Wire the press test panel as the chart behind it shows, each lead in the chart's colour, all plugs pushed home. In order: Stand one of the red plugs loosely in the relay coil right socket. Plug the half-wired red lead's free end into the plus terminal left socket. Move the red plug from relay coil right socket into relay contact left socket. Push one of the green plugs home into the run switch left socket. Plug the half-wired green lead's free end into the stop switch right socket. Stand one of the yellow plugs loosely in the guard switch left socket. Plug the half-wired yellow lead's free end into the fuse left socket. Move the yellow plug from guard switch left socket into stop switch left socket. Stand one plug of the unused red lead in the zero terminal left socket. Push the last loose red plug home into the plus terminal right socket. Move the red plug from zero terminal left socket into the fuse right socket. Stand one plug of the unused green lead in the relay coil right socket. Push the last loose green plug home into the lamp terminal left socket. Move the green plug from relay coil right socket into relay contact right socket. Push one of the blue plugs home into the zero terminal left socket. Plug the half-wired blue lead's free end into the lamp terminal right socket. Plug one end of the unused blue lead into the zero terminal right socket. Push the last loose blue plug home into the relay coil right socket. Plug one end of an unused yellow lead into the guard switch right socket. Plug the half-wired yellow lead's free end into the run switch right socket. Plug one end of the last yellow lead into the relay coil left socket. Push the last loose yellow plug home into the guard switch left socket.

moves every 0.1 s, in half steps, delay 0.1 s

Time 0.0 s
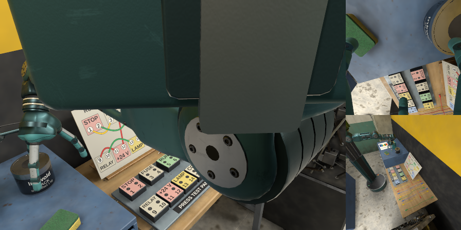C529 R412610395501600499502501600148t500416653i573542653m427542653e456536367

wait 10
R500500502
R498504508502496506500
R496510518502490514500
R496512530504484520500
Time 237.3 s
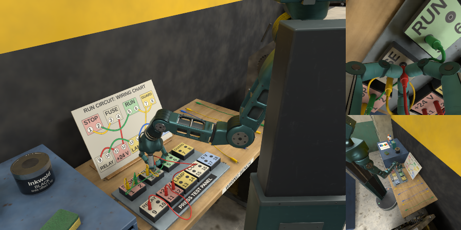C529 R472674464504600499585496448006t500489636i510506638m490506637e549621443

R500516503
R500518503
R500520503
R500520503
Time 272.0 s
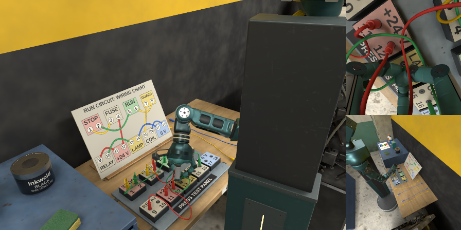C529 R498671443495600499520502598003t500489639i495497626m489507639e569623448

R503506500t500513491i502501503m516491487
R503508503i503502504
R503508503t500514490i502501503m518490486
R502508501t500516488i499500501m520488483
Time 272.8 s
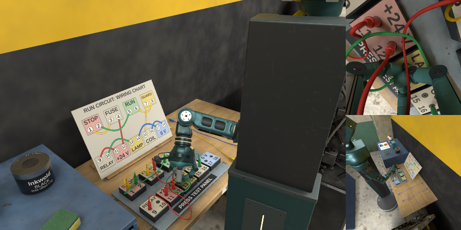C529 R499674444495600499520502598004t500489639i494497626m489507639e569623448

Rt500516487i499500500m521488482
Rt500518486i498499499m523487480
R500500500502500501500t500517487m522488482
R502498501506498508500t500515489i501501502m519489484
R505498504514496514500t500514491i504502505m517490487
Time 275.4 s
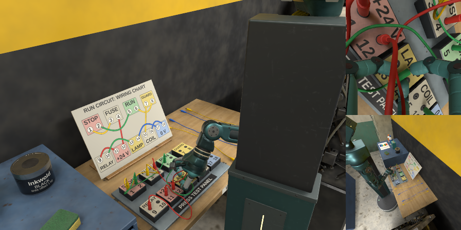C529 R501676448462586533523475594024t500480636i517510637m482510636e593626443

R502504501
R499504502
hold
Rt500503500i497498499m502499500
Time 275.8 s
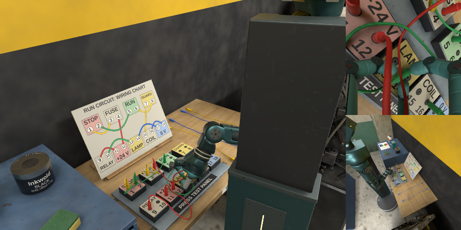C529 R502676448464586535528475593024t500480636i517510637m482510636e594626443

Rt500505500i495497499m504498500
Ri495497500
R500502500t500504500m504498500
Rt500499500i499500500m501500500
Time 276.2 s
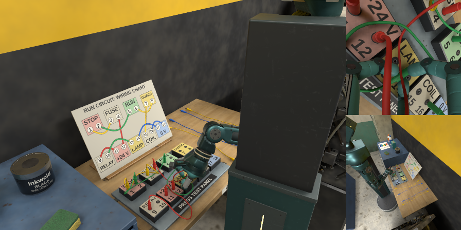C529 R502676448464587535528475593015t500484636i513507636m485508636e593626443

Rt500501499i497498498m503498498
Rt500504498i494496496m506497497
Rt500503498i495497497m504497497
R500500500t500503499m504498498
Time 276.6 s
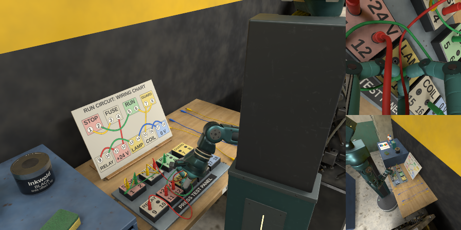C529 R502676448464586535528475593011t500486636i509505634m487508636e594626443

R500496500t500504498i498499499m505497497
R500488500t500503498i499499500
R500480500t500503498
R500476500
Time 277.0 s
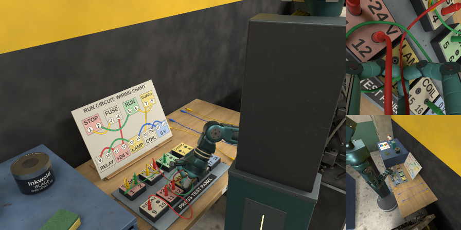C529 R502675448464587535528475593009t500486636i508504633m487508636e594626443

R500484500
hold
hold
hold
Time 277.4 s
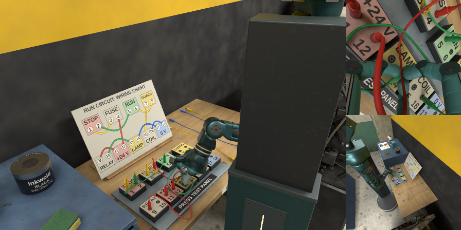C529 R502672448464586535528475593009t500486636i508504633m487508636e593626443

R510498491492498491500t500504498i498499500m506497497
R521498481481498482500
R525498476479498478500
R525498476478498476500
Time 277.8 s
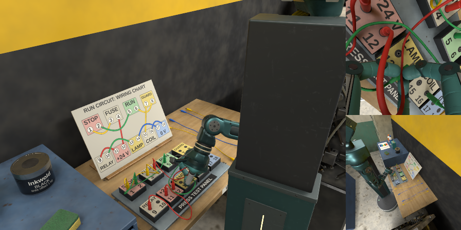C529 R506672445473593525524482595008t500486636i507504634m487507637e591626443

R525498476478498476500t500503498i500500501m504497497
R526500478478498476500t500503499i501500501m503498498
R524506478478498476500
R521512481479498478500
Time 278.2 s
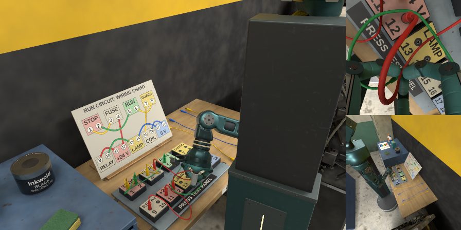C529 R512672439490599509521494598008t500486637i507504634m487507637e586626444

R510520491484498482500t500502499
R501526498489498488500i501500501m503498498
R496518505495500493500
R492506509m502499499
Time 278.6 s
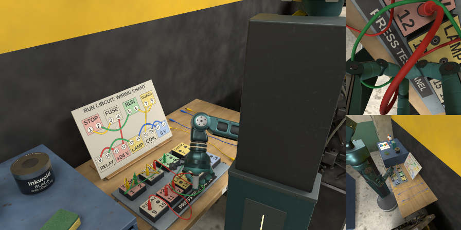C529 R513677438500600500519500598009t500486637i508505635m487507637e581625445

R488494511500500500500i501500501
R485486511i499500500m503498498
R484484513t500504498i498499499m505497497
R486488514m506497496
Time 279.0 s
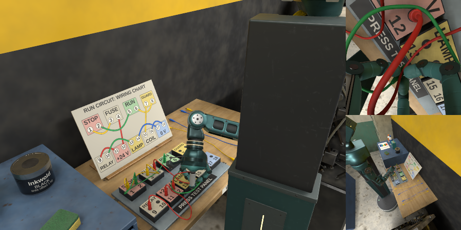C529 R510674440500600500519500598009t500486637i508505635m487508637e578625446

R483492514t500504497
R484496513
R491498508
R497498503i499499499
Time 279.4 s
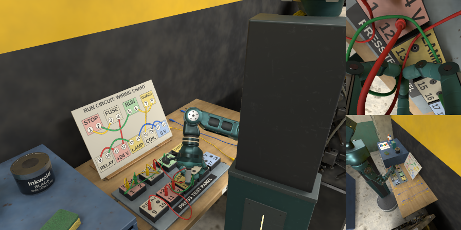C529 R507673443500600500520500598009t500486637i507504635m486508638e575624447

R504490498t500505497i498499499m507496496
R507482495
R498480496
R486480501m507496495
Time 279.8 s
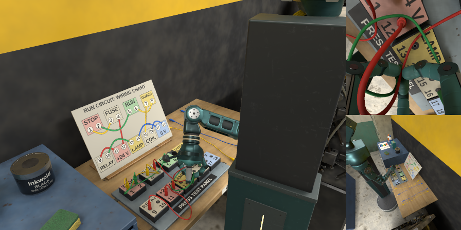C529 R508670442500600500520500598008t500486637i506504634m486508638e575624447

R471486507
R460496511
R460502511
R468502507
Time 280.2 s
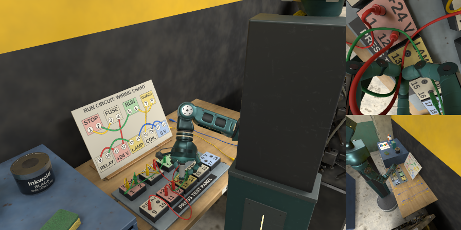C529 R500669444500600500520500598008t500486637i506504634m487508638e567623448

R483500504
hold
hold
R500500500
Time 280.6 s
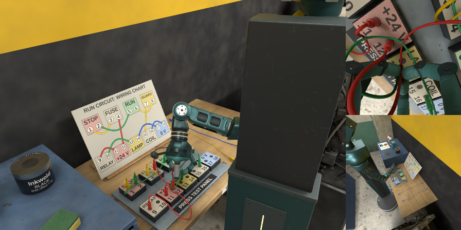C529 R498669445500600500519500598008t500486637i506504634m487508638e565622449

hold
R493502502495500493500
R488504505490500487500
R493508505493500489500
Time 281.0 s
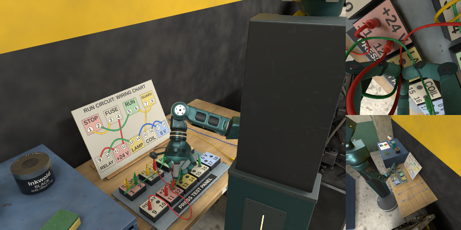C529 R497669445505600496520503598008t500486637i506504634m487508638e561620450

R503508503
R506506499
R503506500
R503506500
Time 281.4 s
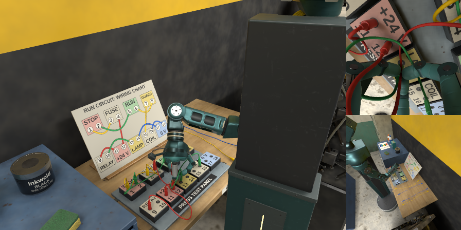C529 R497671445507600496519503598008t500486637i506504634m487508638e561620450

R502506501
Rt500506497i498499499m508496495
Rt500506496i497498498m509495494
R500502500t500507495i496498497m510494493
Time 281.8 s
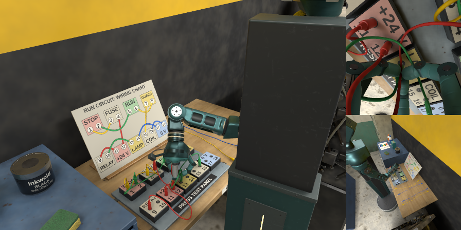C529 R497671446507600496520503598007t500486637i505503634m487508638e561620450

Rt500508495m511494493
R500502500t500509494i495497496m513493491
R500506500501500498500t500509495i496498497m512493492
R500510500500500497500t500509494i496498496m513493491
R500512500t500510494i496497496
